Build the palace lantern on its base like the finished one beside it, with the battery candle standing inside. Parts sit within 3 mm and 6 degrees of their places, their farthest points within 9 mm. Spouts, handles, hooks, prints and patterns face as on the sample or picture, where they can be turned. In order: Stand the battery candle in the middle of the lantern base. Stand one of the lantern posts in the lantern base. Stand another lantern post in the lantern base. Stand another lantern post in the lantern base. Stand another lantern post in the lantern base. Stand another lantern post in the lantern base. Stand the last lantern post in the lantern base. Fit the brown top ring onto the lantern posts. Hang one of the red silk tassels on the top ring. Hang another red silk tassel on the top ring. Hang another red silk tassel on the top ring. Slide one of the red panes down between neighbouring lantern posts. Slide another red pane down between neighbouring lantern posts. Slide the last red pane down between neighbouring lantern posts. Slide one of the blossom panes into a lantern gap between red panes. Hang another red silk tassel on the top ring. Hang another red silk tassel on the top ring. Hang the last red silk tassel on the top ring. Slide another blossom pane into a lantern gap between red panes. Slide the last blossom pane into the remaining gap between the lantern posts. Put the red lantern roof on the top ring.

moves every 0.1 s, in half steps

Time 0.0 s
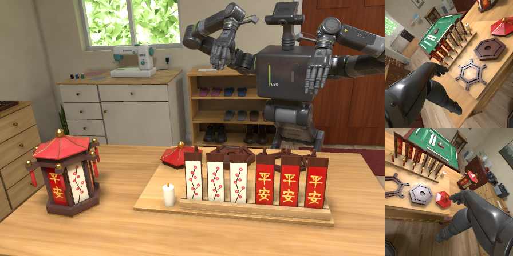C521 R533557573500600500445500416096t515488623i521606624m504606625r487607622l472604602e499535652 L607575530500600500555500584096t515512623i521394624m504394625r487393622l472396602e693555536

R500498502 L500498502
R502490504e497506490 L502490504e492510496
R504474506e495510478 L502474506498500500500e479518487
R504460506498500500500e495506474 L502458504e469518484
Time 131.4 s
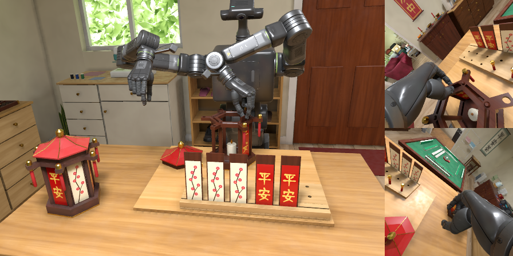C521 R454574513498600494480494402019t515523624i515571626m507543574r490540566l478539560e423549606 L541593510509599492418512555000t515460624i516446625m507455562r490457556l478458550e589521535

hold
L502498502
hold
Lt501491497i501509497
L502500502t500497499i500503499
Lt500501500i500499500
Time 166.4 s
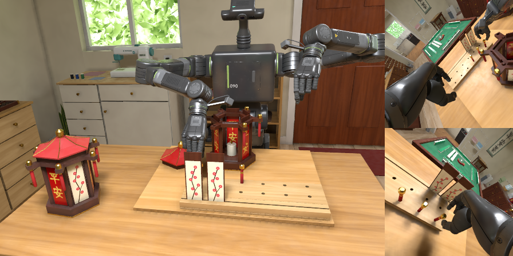C521 R499614475498600494480494402019t515523624i515570626m507543574r490540566l478539560e451557560 L587575496496600494549507587019t515477624i515429626m506457574r490460566l478461560e672546551

L589480441500464498500
L585480442500464498500
L577484448500468498500
L556496463500476498500
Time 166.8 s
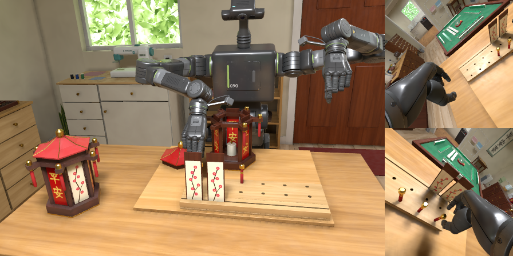C521 R499614475498600494480494402019t515523624i515570626m507543574r490540566l478539560e451557560 L605572484498600494527506596018t515477624i515430626m506457574r490460566l478461560e675547554

L533508480500486500500
L512508493500494500500
L502502500
hold
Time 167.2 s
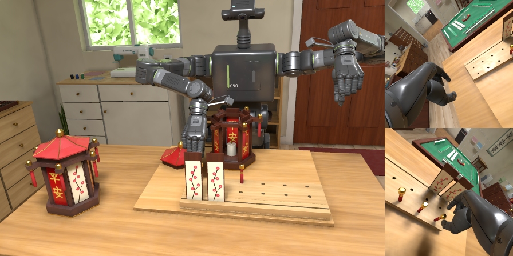C521 R499614475498600494480494402019t515523624i515570626m507543574r490540566l478539560e451557560 L610573481498600494520506598018t515477624i515430626m506457574r490460566l478461560e676548554

hold
hold
hold
R496498504 L496496504
L494496504
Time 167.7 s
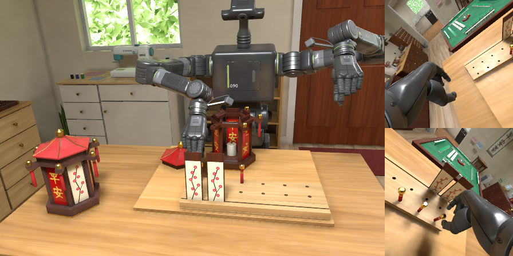C521 R499614475498600494480494402019t515523624i515570626m507543574r490540566l478539560e450557560 L609573481498600494520506598018t515477624i515430626m506457574r490460566l478461560e676548554

hold
hold
hold
R498510500t500502500i500496500
R498520500t500505500i500494500
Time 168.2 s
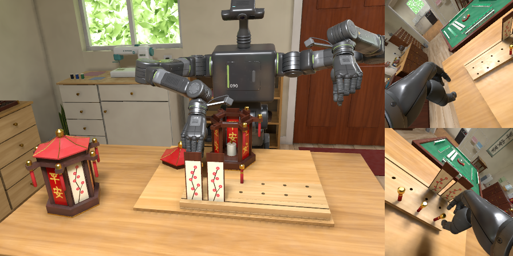C521 R499615475498600494480494402018t515524624i515569626m507543574r490540566l478539560e450558560 L609573481498600494520506598018t515477624i515430626m506457574r490460566l478461560e675548554

R498522502i500494500
R498516502t500504500i500494500
R498508502t500504500i500494500
Rt500504500i501493500
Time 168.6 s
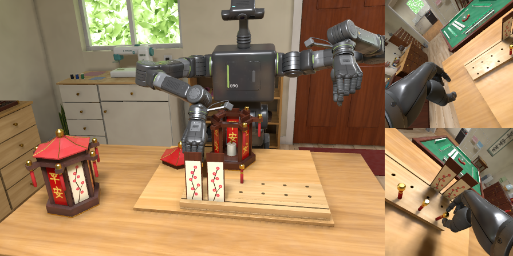C521 R499619475498600494480494402008t515529624i515561626m507543574r490540566l478539560e450560560 L609573481498600494520506598018t515477624i515430626m506457574r490460566l478461560e675548554

Rt500504500i501493500
Rt500500499i500497499
Rt501505499i501494498m500500499l501500499
R498496502t501510497i502491496m500500497r500500497l501500497
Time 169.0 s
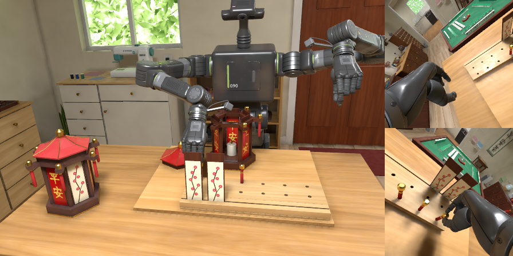C521 R499619475498600494480494402006t515530624i516558626m507543574r490540566l479539559e450560560 L609573481498600494520506598018t515477624i515430626m506457574r490460566l478461560e675548554

R500480504t501511497i502491496
R500460504t501511497i502490497m500500497r500500497l501500497
R501438510i501490497m500500497r500500497l501500497
R505426516500502500500m500500497r500500497
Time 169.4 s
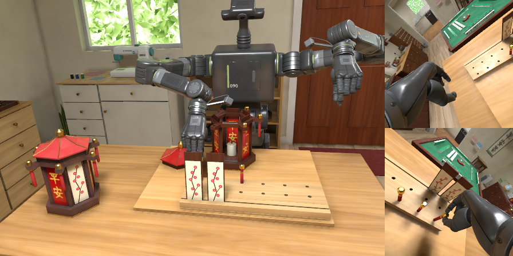C521 R499612476498600494480494402004t515531624i517557626m507544570r490540562l479539556e450556561 L609573481498600494520506598018t515477624i515430626m506457574r490460566l478461560e675548554

R510414533500504500500m500500497r500500497l500500498
R514408547500506500500
R515402555500508500500m500500497r500501497l500501498
R517402557500508500500
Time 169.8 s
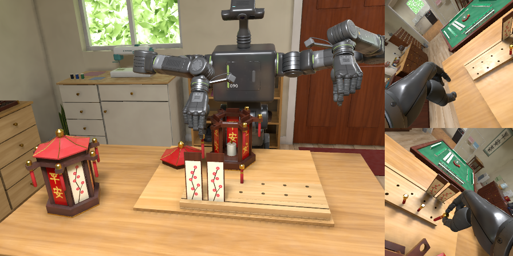C521 R502594484498600494476493403005t515531624i516557626m507544567r491540559l479539553e449547564 L609573481498600494520506598018t515477624i515430626m506457574r490460566l478461560e675548554

R517402557500508500500m500500497e503442520
R517404557502508500500m500500497r499501499l500501499
R520412567502510500500
R524428577502510500500m500501498r499501499
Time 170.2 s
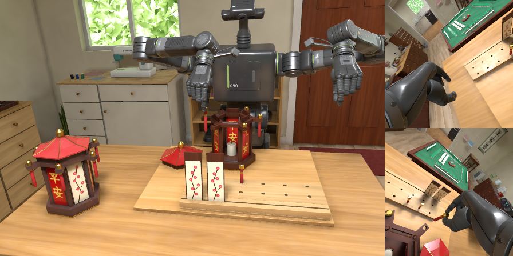C521 R506575495498600494470494405005t515531624i516557626m507544563r490541557l479541552e449536568 L609573481498600494520506598018t515477624i515430626m506457574r490460566l478461560e675548554

R527454590500512500500
R531478602500514500500r500502499l500501499
R532496608500516500500
R534500608502516500500e515464511
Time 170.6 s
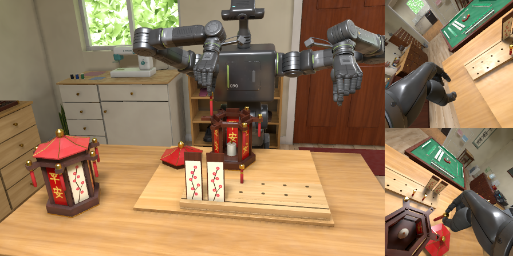C521 R512569515497600493461493408005t515531624i516557626m507545562r490543556l478542551e450529572 L609573481498600494520506598018t515477624i515430626m506457574r490460566l478461560e675548554

R534500606502516500500e526458509
R534498608502514500500e531440522
R533500602502514500500e538428532
R529502594500514500500e542428534
